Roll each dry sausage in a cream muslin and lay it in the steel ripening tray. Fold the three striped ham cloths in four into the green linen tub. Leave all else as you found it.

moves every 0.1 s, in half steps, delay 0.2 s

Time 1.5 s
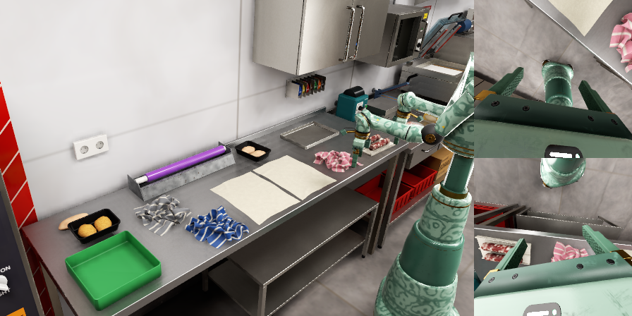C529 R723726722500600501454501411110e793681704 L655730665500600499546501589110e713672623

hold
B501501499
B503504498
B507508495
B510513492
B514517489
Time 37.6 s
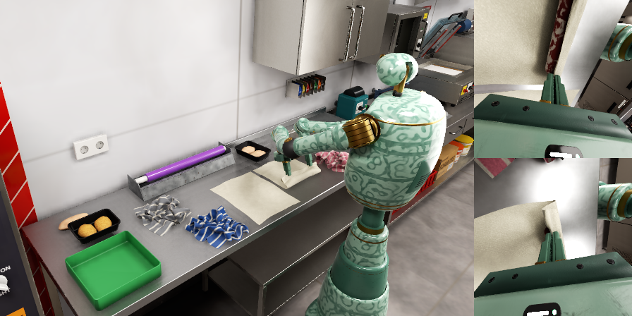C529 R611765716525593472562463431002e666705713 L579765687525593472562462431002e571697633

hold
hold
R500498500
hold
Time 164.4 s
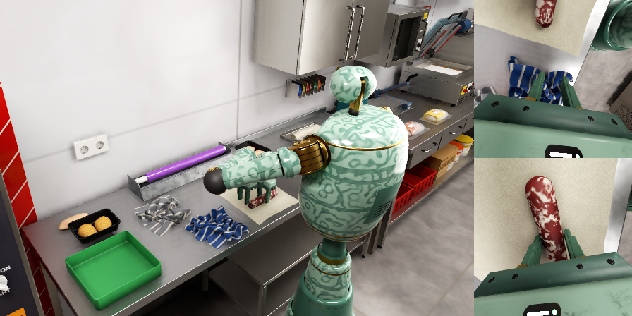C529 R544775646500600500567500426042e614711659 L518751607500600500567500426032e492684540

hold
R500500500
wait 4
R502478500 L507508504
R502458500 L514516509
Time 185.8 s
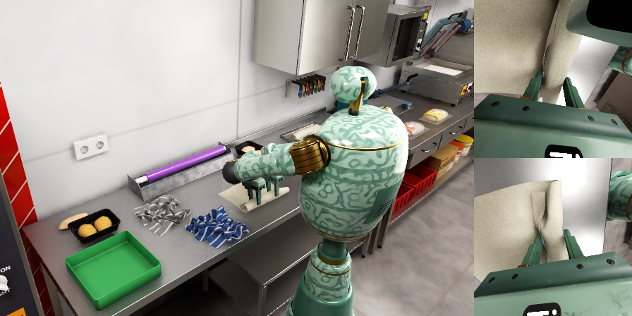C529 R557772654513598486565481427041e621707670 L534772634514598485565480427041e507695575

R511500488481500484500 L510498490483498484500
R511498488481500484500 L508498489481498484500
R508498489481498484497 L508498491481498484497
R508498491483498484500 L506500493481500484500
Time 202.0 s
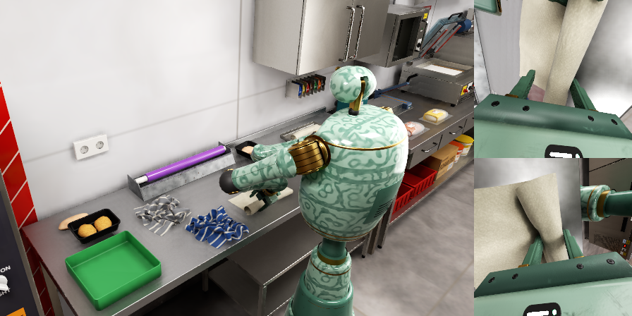C529 R559772651538582458555443439040e605701660 L535771633462583542555556438068e505699564

L503504495500500500497
hold
L500502498498500500497
hold
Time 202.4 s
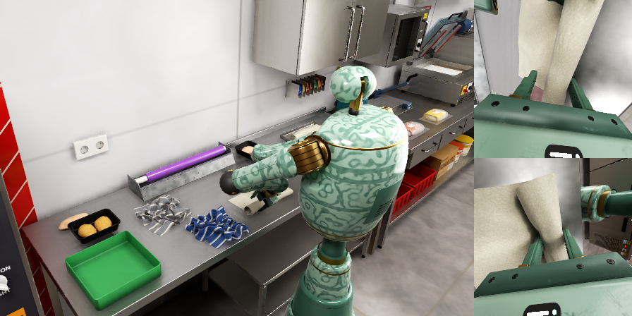C529 R559772651538583458556444439040e605701660 L535772632462582542555557439061e505700564

L500500500500500500497
hold
L500498500500500500497
hold
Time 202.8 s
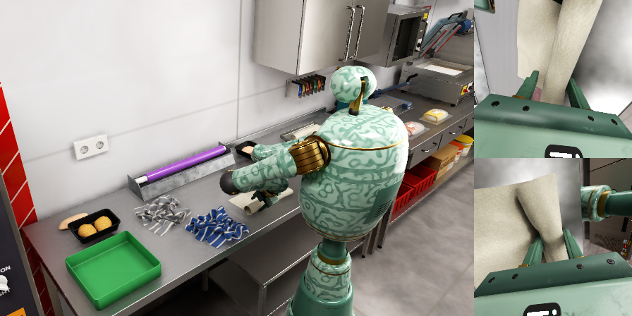C529 R559772651538583458556444439040e605701660 L535772632463583541555556438056e505700564

R500500498 L500498500500500500497
L500500500
L500500500502500500497
hold
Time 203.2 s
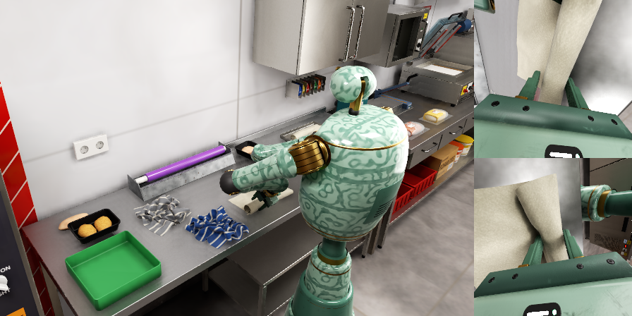C529 R559772651537583458555444439040e605701660 L535772632463583541556555438050e505700564

L500498500500500500497
hold
L500498502500500500497
hold
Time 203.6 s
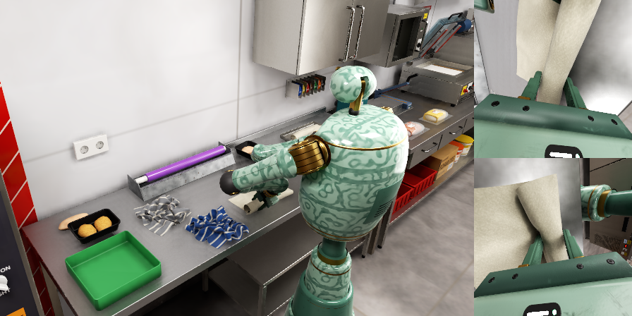C529 R559772651538583458555444438040e605701660 L535772632463583541555556438045e505700564

L500498502502500500497
hold
hold
L500498500500498500500
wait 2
R503496496500498500517 L500500502502498500500
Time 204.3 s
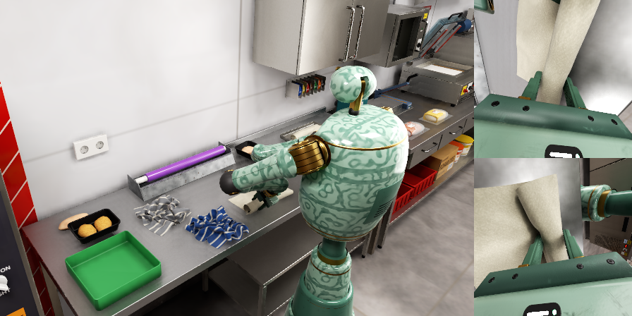C529 R559772651538583458555444438040e605701660 L535772632463583541555556438044e505700564

R503494495500498500529 L497500504
R505492495 L498500502502498500497
R507496495500500500504
R505494497
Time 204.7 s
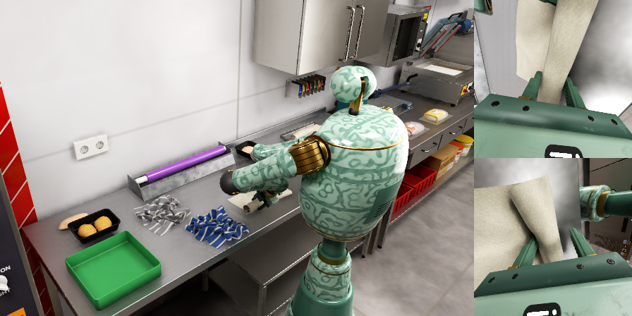C529 R559771651538583459556444439069e605701661 L535772632462583541555556438043e505700564

R502496498500500502504
R498494502505500505500 L502498498491500492500
R495492503510500510506 L502498498483500484500
R494484507517500516500 L502498500480500479500e487470516
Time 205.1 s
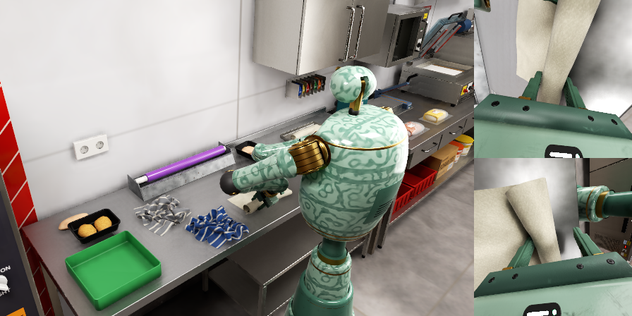C529 R560770650537583459556444439077e607702663 L535772632462583542556556439043e505700564

R494480509523500519500 L502498500478500479500
R496482507524500521500 L502498500477500481500
R498488502524500523500 L502496500478500479500
R500496500524500523500 L502498498480500479500
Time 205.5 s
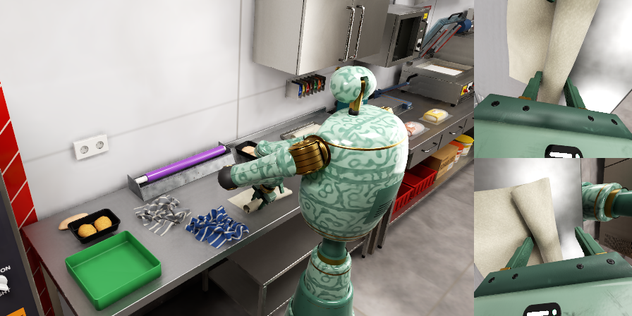C529 R559768652529591469561458433083e613702669 L535772632473592530562540432043e503695567

R500498498524500521503 L500498500480500479500
R500500498524500521500 L502498498477500481500
R500500498524500521500 L502496500477500481500
R502500500524500521500 L502496500478500479500
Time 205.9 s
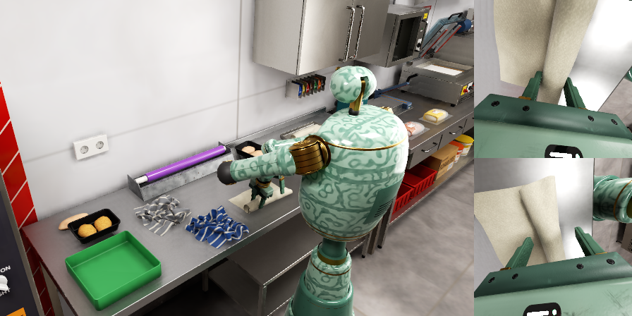C529 R558766652515598484566478428083e621703673 L535772632485598516566522428043e503692569

R500500500524500521500 L500498498480500479500
R500500500524500523500 L500498498480500479500
R500498500524500523500 L500498500479500481500
R502498500524500521500 L502496500477500481500
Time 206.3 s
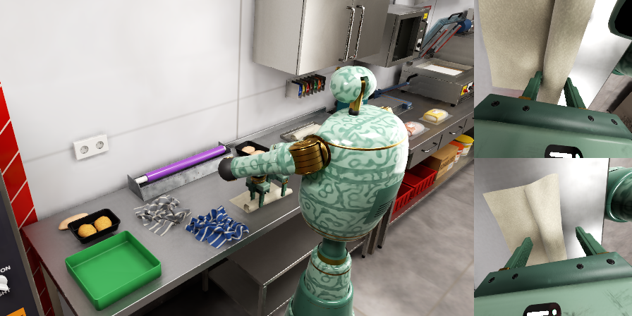C529 R558766652497600504567505426086e627705675 L535772632502600498567497426043e503690573

R500500500524500521497 L502496500477500481500
R500502500524500521500 L500498500480500479500
R498506502524500521497 L500498498480500479500
R495514503526500522500 L502498498477500481500
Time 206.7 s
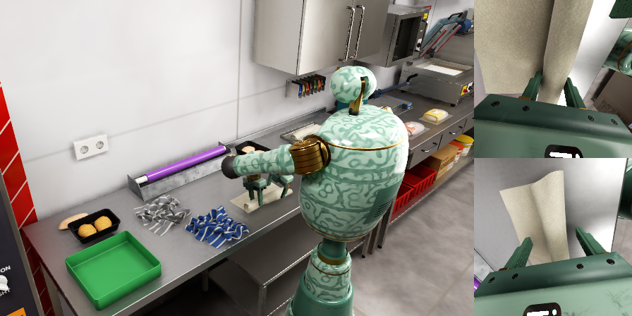C529 R558766652481596521565528429083e632708675 L536772632516597482565476428043e507691578

R492520507524500521497 L502498500477500481500
R492518507519500518500 L502498500477500481500
R494514507512500511497 L500498498481500482500
R500508502 L500498498488500489500
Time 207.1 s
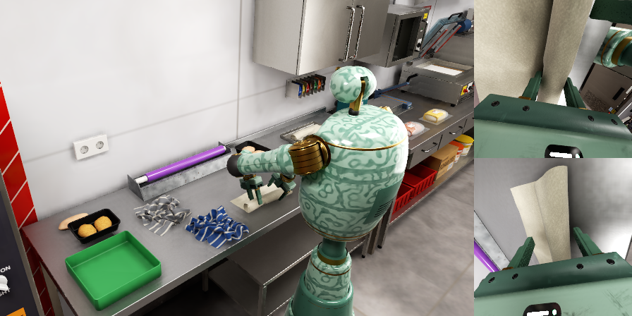C529 R557769653467587537559550436077e635712672 L536772632529590467560456434043e512692584

R503506496502500502497
R506504493
R508504493500500500497
R505504495 L500498500
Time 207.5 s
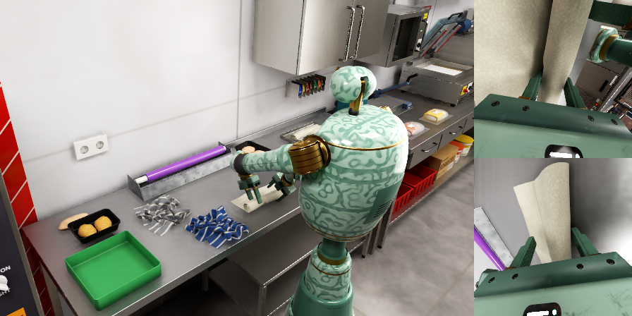C529 R557771654463583542556556439071e635713671 L536772632537583459556445439043e518694589

R502502498500500500497
hold
R500500500500500500497 L502498500500500498500
hold
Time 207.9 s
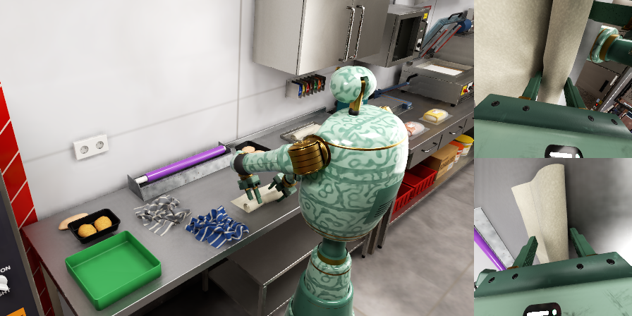C529 R557772653463583542556556439065e636714671 L536772632537583459556445438043e518694589

R500500498500500500497
hold
R502500498500500500497 L500498498
R500498500
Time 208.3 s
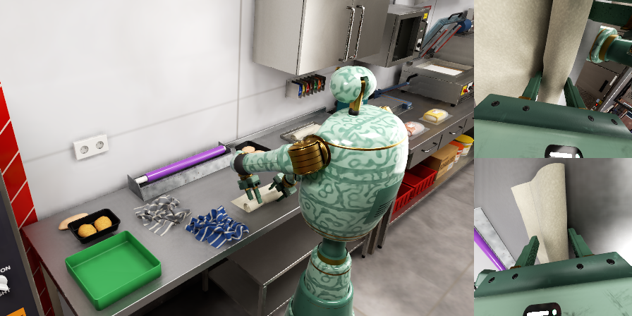C529 R557772653463583542556556439059e636714671 L536772632537583459556445438043e518694589

R500498500500500500497
hold
R500500500500500500497
hold
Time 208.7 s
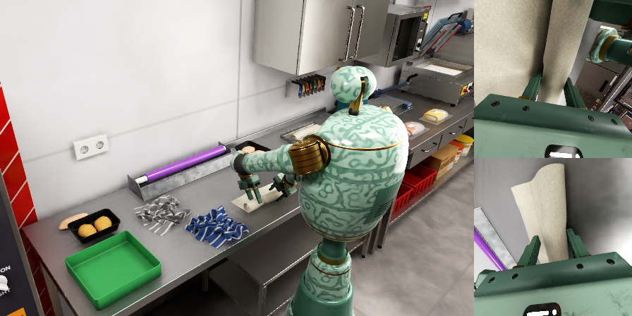C529 R557772653463583542556556439053e636714671 L536772632537583459556445438043e518694589

R500498498500500500497
R502498498
R502500498500500500497
R500500500
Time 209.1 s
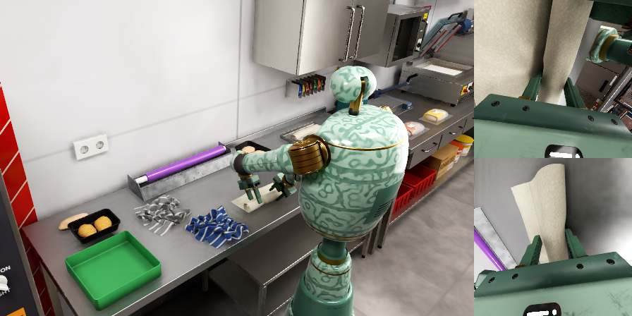C529 R557772653463583542556556439047e636714671 L536772632537583459556445438043e518694589

R500500500500500500497
hold
R500498500500500500497
hold
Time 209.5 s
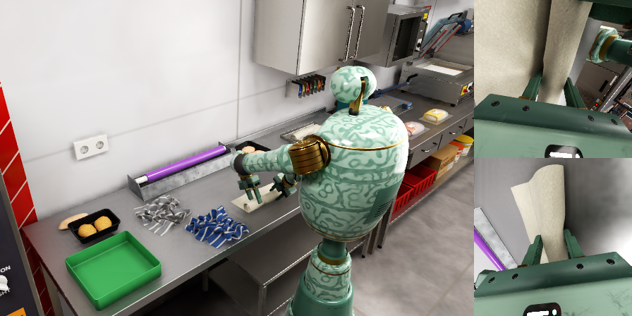C529 R557772653463583542556556439041e636714671 L536772632537583459556445438043e518694589

hold
R500500498500498500497
hold
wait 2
R502498500502500500500 L502496498500502500514
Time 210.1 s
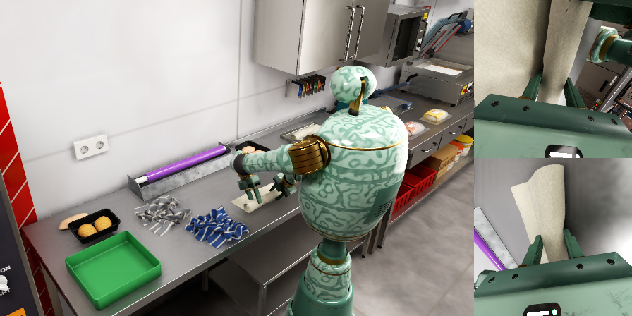C529 R557772653463583541556556438041e636714671 L536772632537583459556445439043e518694589

L505492497498502500526
R500498500502500500497 L505490495
R500498500500500500500 L504492493500500498504
L503494495
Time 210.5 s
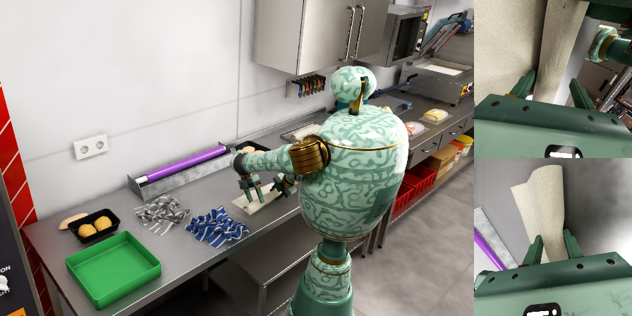C529 R558772653463583542556556439040e636714671 L536771631537583458556444438069e518694589

R500498500498500500500 L500494498500500500503
R500500498491500492500 L500494502505500505500
R502500498483500484500 L497492504510500510507
R500498498479500481500 L493486505517500516500
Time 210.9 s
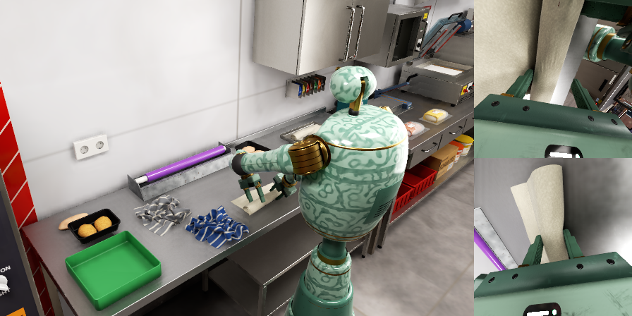C529 R557772653463584541556555438040e636714671 L537770631537583459556445438076e516693588

R500498498478500479500 L492480507522500521500
R500498498478500479500 L495482505524500521500
R502500498478500479500 L498488502524500521500
R502500498477500481500 L500496500524500521500e471482471
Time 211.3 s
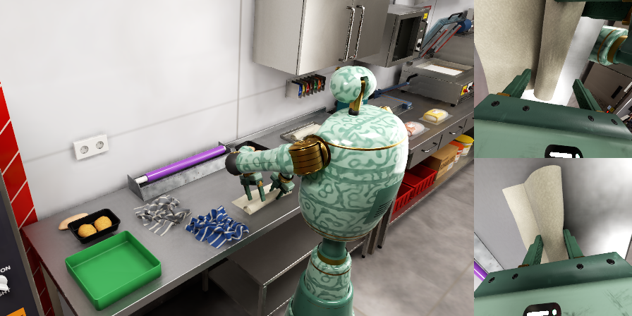C529 R558772653476593528562537431040e634711672 L535767632526592471562461432083e510690583

R502500498477500481500 L500498498524500521503
R502498498478500479500 L500500498524500521500
R500498498478498479500 L500500500524500521500
R500500498479498481500 L502500498524500523500
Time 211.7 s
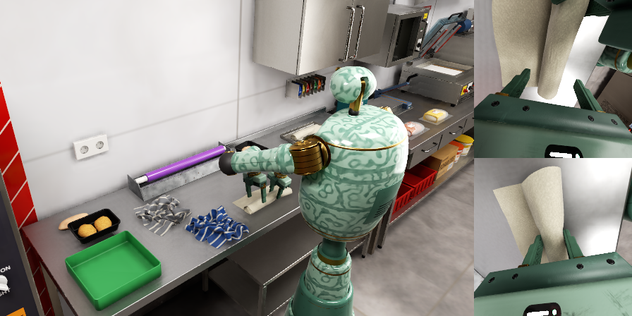C529 R558772653489599512566516427040e630709673 L535766632511599488566483427086e504686577

R502498498479500481500 L500500498524500523500
R502498498478500479500 L500500498524500521500
R502498498478500479500 L500500498524500521500
R500498498479500481500 L500500498524500521500
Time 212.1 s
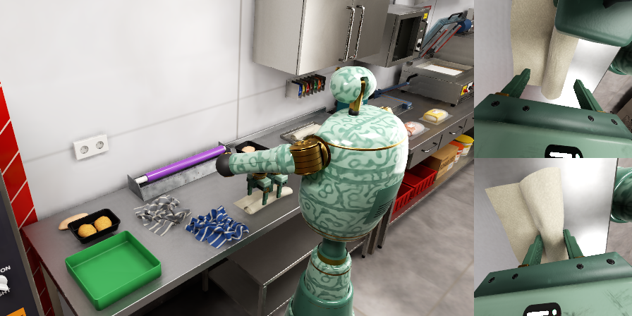C529 R558772652504600496567495426040e625707673 L535766632494600506567508426086e501686573

R502498498479500481500 L500500498524502523497
R502498498478500479500 L500502500524500523500
R500498498478500479500 L498508502524500523497
R500498500477500481500 L495516505524500521500
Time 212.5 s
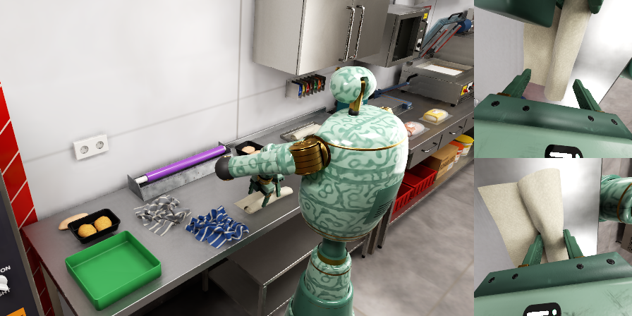C529 R558772652516597483565476428040e619705671 L535766632481596521564528428083e500688569

R500498500479500481500 L492520507522500521497
R502498498480500479500 L492518507519500516500
R502498498481500482500 L494514507512502511497
R500498498486500489500 L498510502
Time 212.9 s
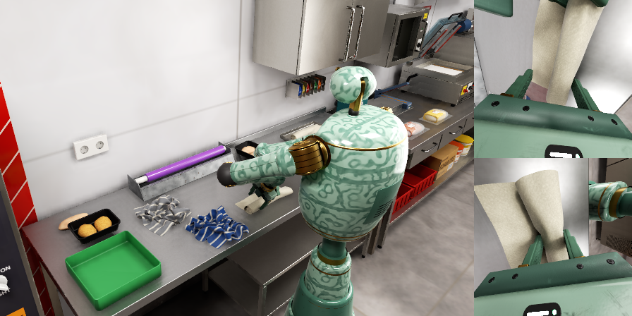C529 R558772652531588466559453434040e611703666 L534769634465586538557551436077e503694568

L502506498502500502497
L507504495
L508504493502500500497
R502498500500498500500 L505504495500500500500
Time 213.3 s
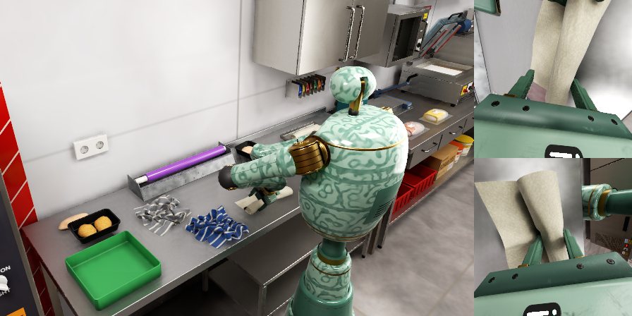C529 R558772652537583459555444438040e604700660 L534771634463583541555556438071e504696567

L503502496500500500497
hold
L500500498500500500497
hold
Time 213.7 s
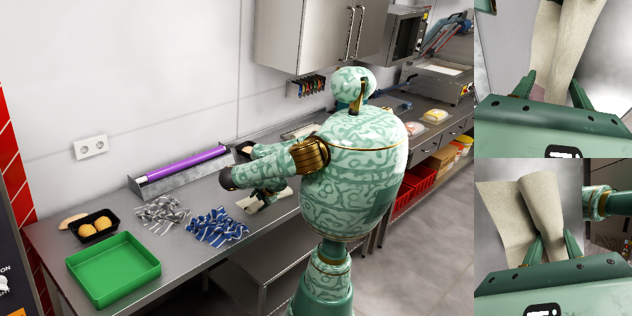C529 R558772652537583459556444438040e604700660 L534771633463583542555556438065e504697567

L500500500500500500497
hold
L500498500500500500497
L500498500
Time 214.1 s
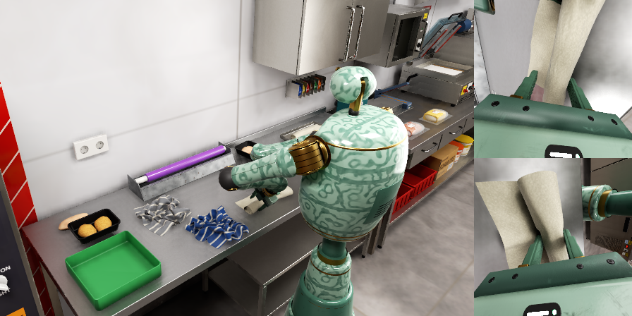C529 R558772652537583459556444438040e604700660 L534772633463583542555556438059e504697567

L500498500500500500497
hold
L500498500500500500497
hold
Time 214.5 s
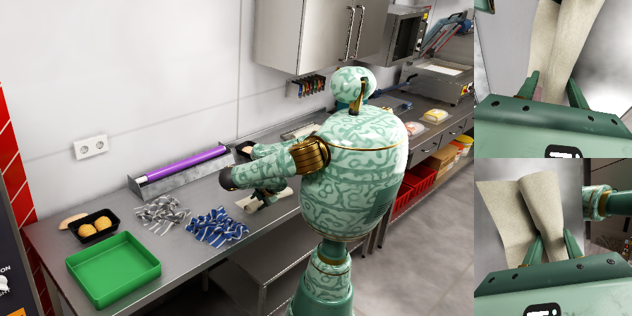C529 R558772652537583459556445438040e604700660 L535772633463583541555556438054e504697567

L500500500500500500497
hold
L500500500502500502497
hold
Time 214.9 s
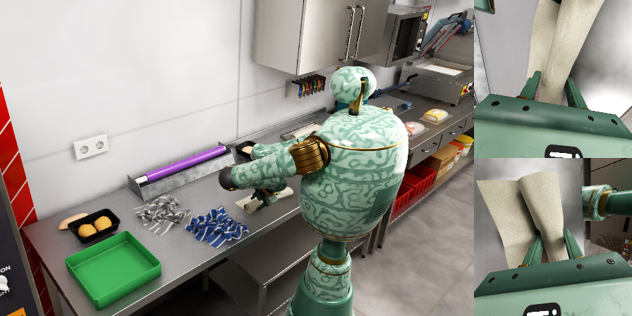C529 R558772652537583459555445438040e604700660 L534772633463583541555555438048e504697567

L502498500500500500497
hold
L500498502500500500497
hold
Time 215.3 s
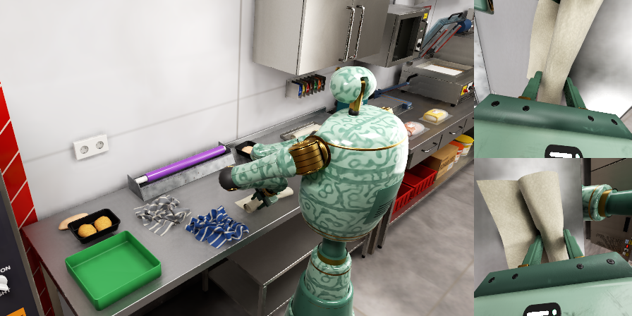C529 R558772652537583459555445438040e604700660 L535772633463583541555556438044e504697567

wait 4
R503496496498498500518 L500498500502498500500
R503494495498498500530 L498498502504496499500
R506492493
R507492495498500500504 L500500498500498500497
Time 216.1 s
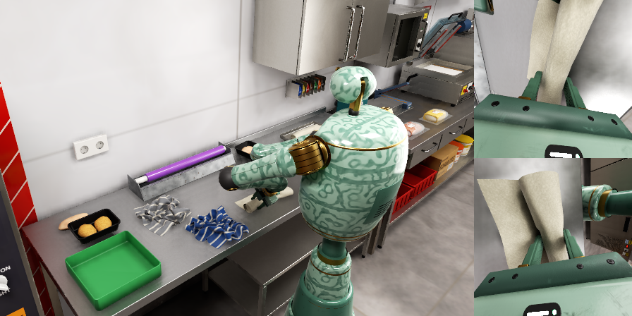C529 R558772652538583459555444438045e604700660 L534772633463583541555556438043e504697567

R505492497
R502494498500500502504 L502498500498500498500
R498494500507500506500 L502498500491500492500
R497494504512500511506 L500498498485500485500
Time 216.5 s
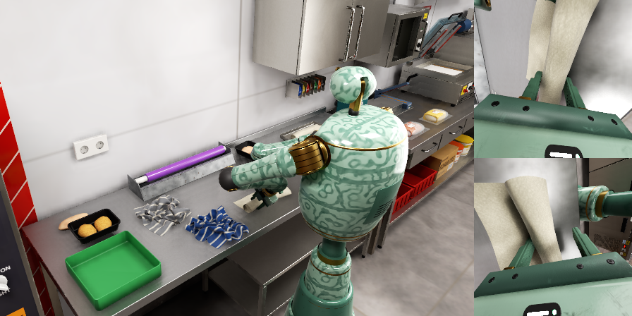C529 R559770651538583458556444439074e605701662 L534772633462583541556556439043e504698566

R494486507517500516500 L502498498479500481500
R494482509521500519500 L502500498478500479500
R497482505524500521500 L502498500478500479500e492472517
R500488502524500521500 L502498498478500479500
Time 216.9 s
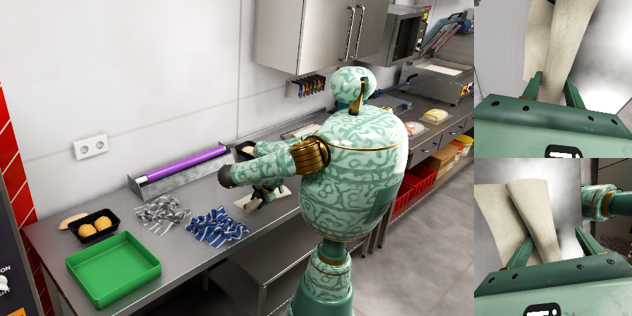C529 R558768652532588465559453435084e611701667 L534772633470590533560545434043e503694568

R500494500524500523500 L502498498479500481500
R500498500524500523503e535502520 L502498498479500481500
R500500500524500521500 L502498498478500479500
R500500500524500521500 L502496500478500479500
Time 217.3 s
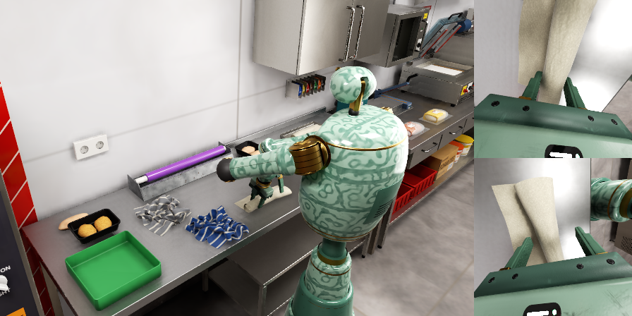C529 R558766653517597481565475429084e619702673 L535772633484597518565524428043e502690571

R500502498524500521500 L500498500477500481500
R500500498524500523500 L500498498477500481500
R502500500524500521500 L502498498480500479500
R502498500524500521500 L502498498480500479500
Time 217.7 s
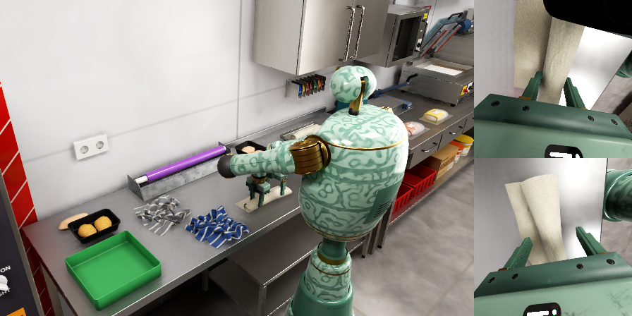C529 R558766653501600499568498426087e625703675 L535772633498600502567503426043e503688574

R500498498526500522500 L502498498477500481500
R500500498524500523497 L502498498477500481500
R500502500524500523500 L502498498479500481500
R500506502524500521497 L500498500480500479500
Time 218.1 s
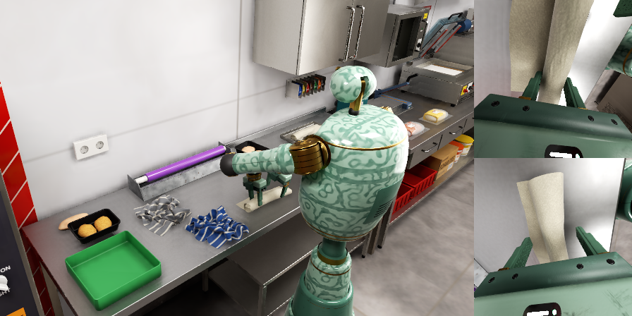C529 R558766653485598517566522428087e630706676 L535772632512598486566481427043e505688578

R495514503526500522500 L500496500478500479500
R492520507524500521497 L502498498477500481500
R492518507517500518500 L502498498479500481500
R495514505512500511497 L502498500481500482500
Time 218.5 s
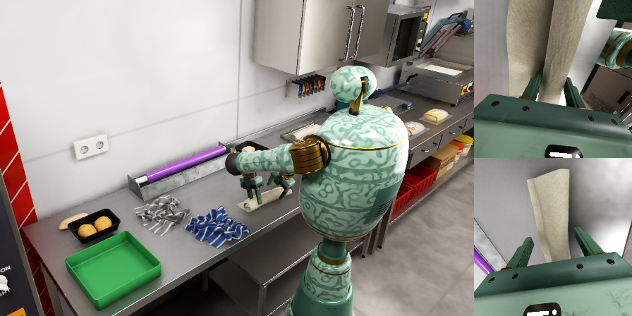C529 R557767653472591531561542433081e633709674 L535772632525593473563463431043e510690583

R500510502 L500496500488500489500
R503506496502500502497
R505504495
R506504493500500500497 L500500498500500500500
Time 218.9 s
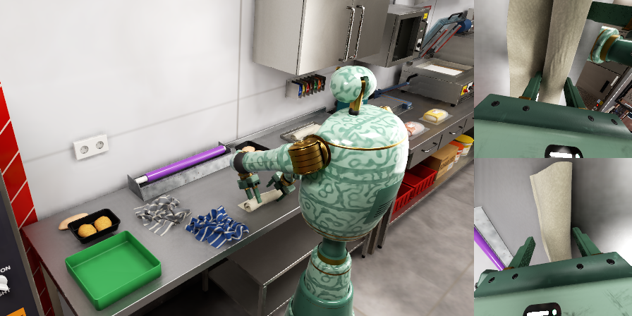C529 R556771654463583541556555439075e634712672 L535772632537584460557446438043e518693590

hold
R503502496500500500497
L500498500
R502500500500500500497
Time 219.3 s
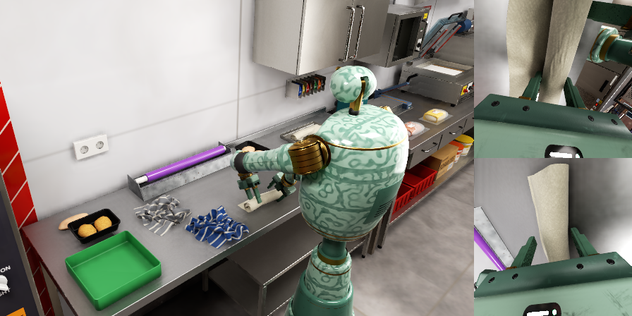C529 R557771654463583542556556439069e635712672 L535772632537583459556445439043e518693590

hold
R500498500500500500497
hold
R500498498500500500497
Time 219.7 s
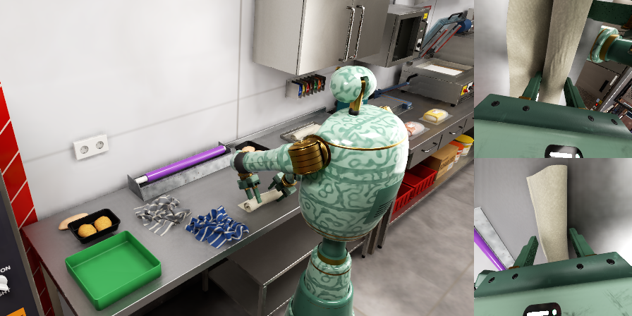C529 R557772654463583541556556439062e635712672 L535772632537583459556445439043e518693590

hold
R500500500500500500497
R500500500
R500498500500500500497
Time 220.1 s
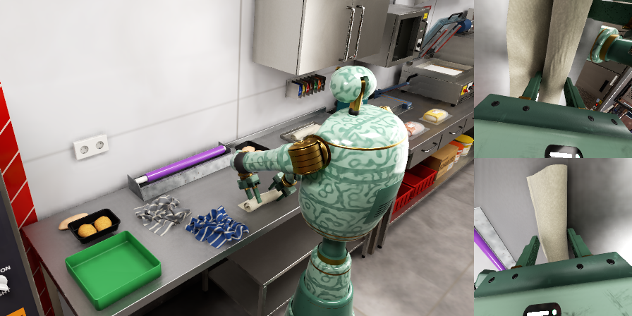C529 R557772653463583541556556439056e635712672 L535772632537583459556445438043e518693590

hold
R500498500500500500497
hold
R500500500500500500497
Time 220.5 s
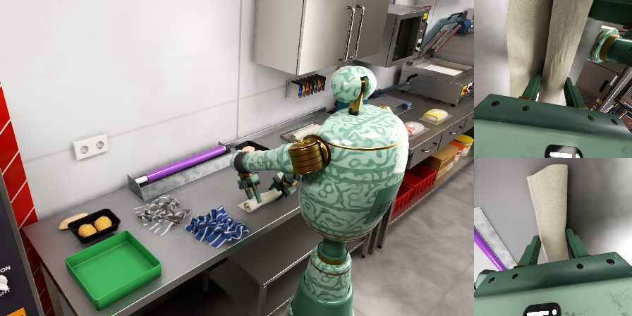C529 R557772654463583541556556439050e635712672 L535772632537583459556445438043e518693590

hold
R500500498500500500497
hold
R500498498500500500497
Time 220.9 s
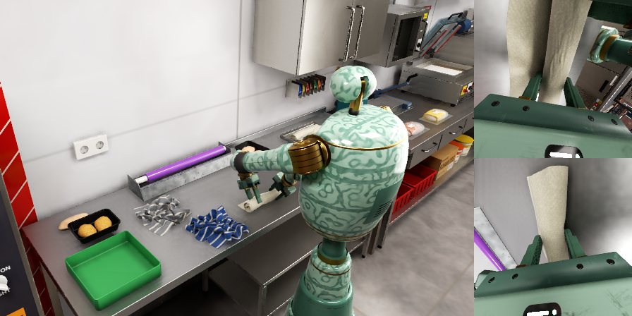C529 R557772654463583541556555439045e635712672 L535772632537583459556445439043e518693590

hold
R502498498500500500497
hold
R500500500
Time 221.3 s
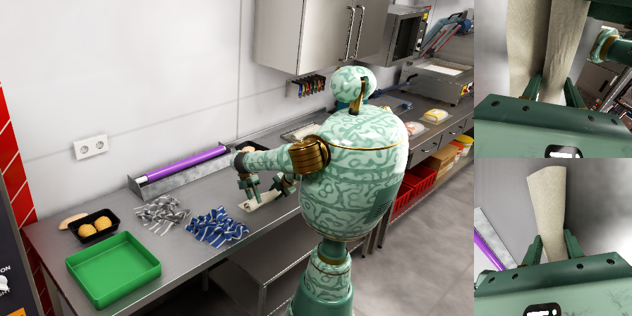C529 R557772653463583541556555438042e635712672 L535772632537583459556445439043e518693590

R500500500
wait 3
L502496498500502498515
R500500500502498500500 L505494497500502498527
R500500500502498500497 L505492495
